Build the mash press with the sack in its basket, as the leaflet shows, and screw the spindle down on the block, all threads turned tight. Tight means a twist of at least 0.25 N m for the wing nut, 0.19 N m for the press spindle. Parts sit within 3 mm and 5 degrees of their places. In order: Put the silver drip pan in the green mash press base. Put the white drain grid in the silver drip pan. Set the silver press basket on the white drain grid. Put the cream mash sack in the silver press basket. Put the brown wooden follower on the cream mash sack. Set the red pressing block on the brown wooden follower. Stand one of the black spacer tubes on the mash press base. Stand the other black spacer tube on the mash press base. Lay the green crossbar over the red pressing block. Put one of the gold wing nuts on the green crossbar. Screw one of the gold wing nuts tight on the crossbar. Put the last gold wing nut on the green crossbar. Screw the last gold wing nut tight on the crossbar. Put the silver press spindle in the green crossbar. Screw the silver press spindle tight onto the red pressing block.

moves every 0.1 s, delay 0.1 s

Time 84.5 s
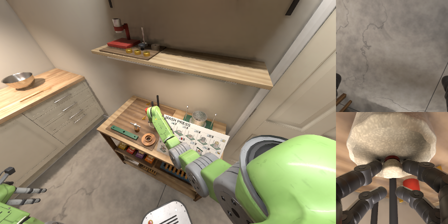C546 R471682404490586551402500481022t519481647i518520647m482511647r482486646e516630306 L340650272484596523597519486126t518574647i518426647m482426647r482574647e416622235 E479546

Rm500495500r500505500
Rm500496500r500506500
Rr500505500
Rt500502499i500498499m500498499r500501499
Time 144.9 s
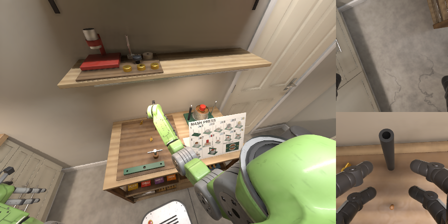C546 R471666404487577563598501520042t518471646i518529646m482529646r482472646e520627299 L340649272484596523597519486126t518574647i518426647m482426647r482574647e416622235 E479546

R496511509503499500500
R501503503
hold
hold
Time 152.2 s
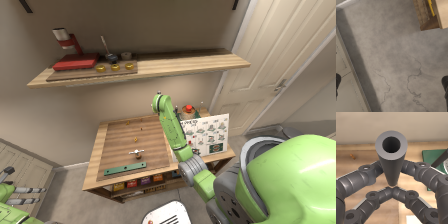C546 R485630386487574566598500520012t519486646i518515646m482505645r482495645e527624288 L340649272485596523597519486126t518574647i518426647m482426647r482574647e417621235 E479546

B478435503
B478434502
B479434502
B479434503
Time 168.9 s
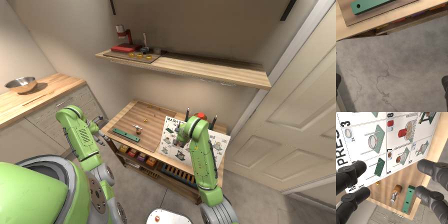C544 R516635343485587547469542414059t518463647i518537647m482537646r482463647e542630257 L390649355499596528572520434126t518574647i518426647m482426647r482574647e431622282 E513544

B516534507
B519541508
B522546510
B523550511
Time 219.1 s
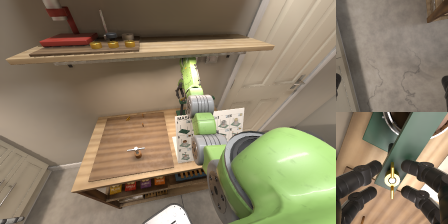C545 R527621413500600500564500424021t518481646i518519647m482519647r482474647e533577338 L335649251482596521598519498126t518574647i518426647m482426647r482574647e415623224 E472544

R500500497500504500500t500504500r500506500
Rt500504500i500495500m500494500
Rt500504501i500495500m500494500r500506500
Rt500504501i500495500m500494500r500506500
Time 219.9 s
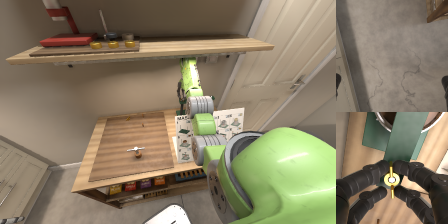C545 R527621413500600500540500408002t518491648i518509647m482509648r482486647e533578338 L335649251482596521598519498126t518574647i518426647m482426647r482574647e415623224 E472544

R500500499500557500500t500500499i500499500r500506500e499504501
R500500499500556500500i500500499r500506499
R501500499500556500500t500508497i500491496m500489495r500508497e499501502
R501500499500557500500t500520490i500475486m500472485r500522487e499497501 Le500500500
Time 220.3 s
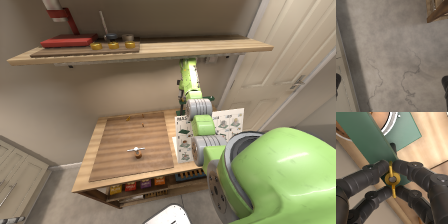C544 R527622413500600500456500410002t518490647i518508647m482511648r482493647e533582339 L335650251482596521598519498126t518574647i518426647m482426647r482574647e415623224 E472544

R501499499500557500500t500529483i500462474m500459472r500534476e499497501
R501499499500557500500t500530480i500458468m500456467r500538471e499500502
R501499500500557500500m500457468e500500503
R501498500500557500500e500499502
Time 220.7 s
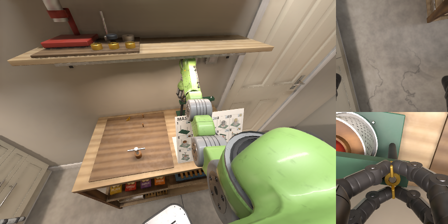C544 R527623413500600500403500476000t518493646i518507646m482508647r482495645e533582339 L335650251482596521598519498126t518574647i518426647m482426647r482574647e415623224 E472544

R501498500500556500500t500529481e500499502
R501498500500557500500e500499502
R502498500500557500500e500499501
R502498500501557500500e500498501
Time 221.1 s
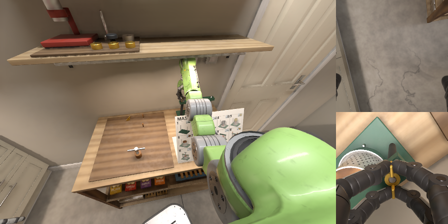C544 R527623413500600500418500557000t518493646i518506646m482508647r482495645e533582339 L335650251482596521598519498126t518574647i518426647m482426647r482574647e415623224 E472544

R502498500500555500500e500498501
R502498500500545500500i500461470r500536472e500498502
R503498500500534500500
R503498500500526500500i500463472r500535474
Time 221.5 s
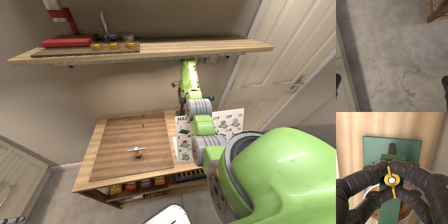C545 R527623413500600500477500597000t518490647i518504646m482509647r482496645e533582339 L336650251482596521598519498126t518574647i518426647m482426647r482574647e415623224 E472544

R503498499501521500500e500498500 Le499501501
R503498499501513499500
Rt501534479i500465473r500533475
hold
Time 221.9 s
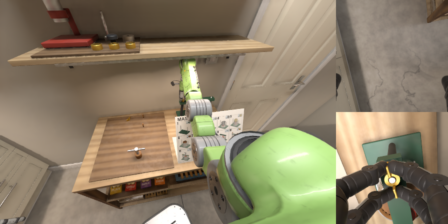C545 R527623413500600500499500600000t517489647i518502645m482511648r482498645e533582339 L336651251482596521598519498126t518574647i518426647m482426647r482574647e415624224 E472544

hold
Rt501527485i500473481m500463477r500525483
Rt500510496i500490495m500486494r500509495
Rt500499500i500501500m500500501r500499500
Rt500499500i500501500m500501500r500499500
Rt500499500i500502500m500501500r500499500
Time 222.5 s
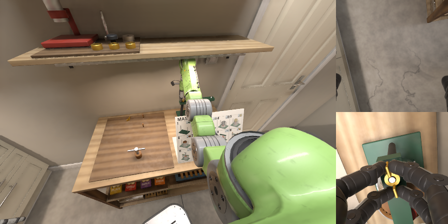C545 R527623413500600500500500600001t517487648i518504646m482513649r482496645e533582339 L336651251482596521598519498126t518574647i518426647m482426647r482574647e415624224 E472544

Rt500499499i500502499m500501499r500498499
Rt501496499i500507500m500503499r500493500
Rt501490499i500515500m500508498r500486501
Rt501489499i500517501m500511498r500483502
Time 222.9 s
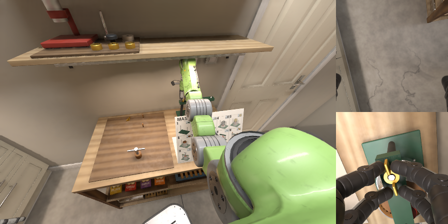C545 R527623413500600500501500600008t517484647i518508646m482516648r482492645e533582339 L335651251482596521598519498126t518574647i518426647m482426647r482574647e415624224 E472544

Rt501494500i500513501m500508499
Rm500504500
Ri500503500
R500498499r500498500
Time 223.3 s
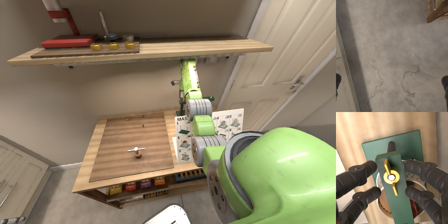C545 R527623413500600500501500600031t518476647i518523647m482524647r482477647e533582339 L335651251482596521598519498126t518574647i518426647m482426647r482574647e415624224 E472544

R501491499i500501500r500499500
R501484498
R501484498503499500500
R501489497507499500500
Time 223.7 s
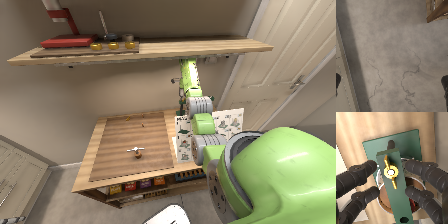C545 R527619413500600501501499600032t519476647i518523647m482525647r482476647e533580339 L335651251482596521598519498126t518574647i518426647m482426647r482574647e415624224 E472544

R503495496513498500500e501523482
R505500494517496499500e502535475 Le500498500
R507503491517496499500e502538472
R508503489515496499500
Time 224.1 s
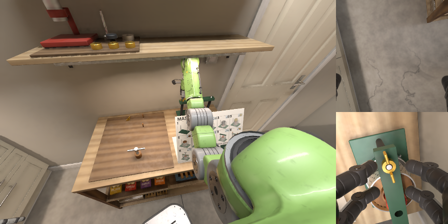C545 R528617412501598522496478598032t519476647i518524647m482525647r482476647e533588331 L336650251482596521598519498126t518574647i518426647m482426647r482574647e415623224 E472544

R509499485511496498500
R509494481507495498500
R510493478506494499500
R510494476507494499500
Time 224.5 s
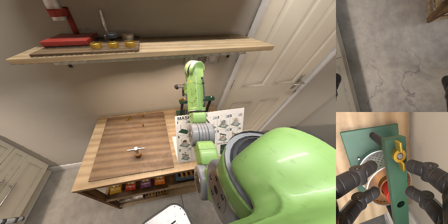C545 R532615405500593538489462592032t519476647i518524647m482525647r482476647e535600320 L335649251482596521598519498126t518574647i518426647m482426647r482574647e415623224 E472544

R508498480508494498500
R505501486509495498500
R503502492506497499500
hold
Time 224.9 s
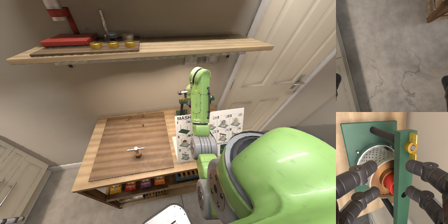C544 R535614398499587550481451585032t519476647i518524647m482525647r482476647e537609310 L335649251482596521598519498126t518574647i518426647m482426647r482574647e415623225 E472544

hold
hold
hold
B501503505
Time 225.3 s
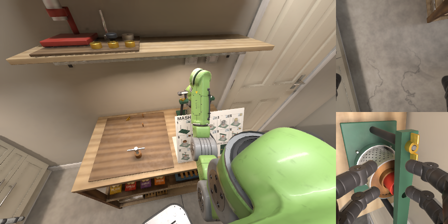C545 R535614398499587550480451585032t519476647i518524647m482525647r482476647e537610308 L335649251482596521598519498126t518574647i518426647m482426647r482574647e415623224 E472544

B503511519
B506522536
B509530550
B510534557
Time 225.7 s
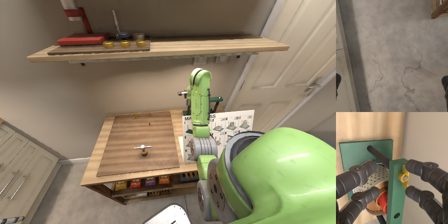C545 R534615398498587550481451585032t519476647i518524647m482525647r482476647e538610307 L334648251481596520598520498126t518574647i518426647m482426647r482574647e414623226 E472544

B509534556
B508528547
B505518531
B502508515
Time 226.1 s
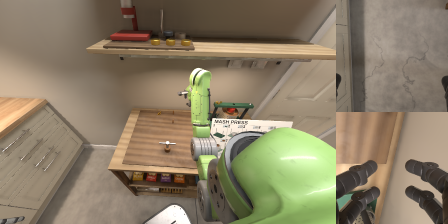C544 R536613398499587550480451585032t519476647i518524647m482525647r482476647e543610308 L337651251482596521598518498126t518574647i518426647m482426647r482574647e419623226 E472544

B505506514
B513512528
B520521545
R488499501500500498500 B524526555
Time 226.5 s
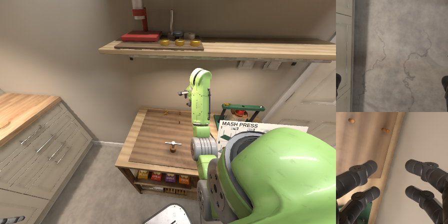C544 R533614399497587550481451585032t519476647i518524647m482525647r482476647e536610308 L333647252480596521598521498126t518574647i518426647m482426647r482574647e412623226 E472544

B524527556
B521524550
B515518536
B507508518
